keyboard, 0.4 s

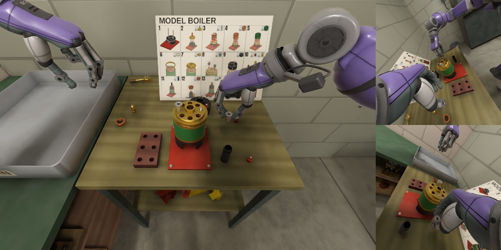R 109 279 292, 0 100 0, -91 -1 42, 12, tips 15 33 124, 24 60 125, 6 60 126, -10 42 57. L -224 179 286, 0 100 0, -97 0 -26, 26, tips 15 -27 124, 24 -68 126, 7 -67 125, -10 -40 66. Base. Head 0 48. Camera 411, 0 74 67, 100 0 0

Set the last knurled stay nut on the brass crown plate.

R> a49 r44 w5 q10 x12 thumb -1 -1 0 ring 0 1 -1 L> x1
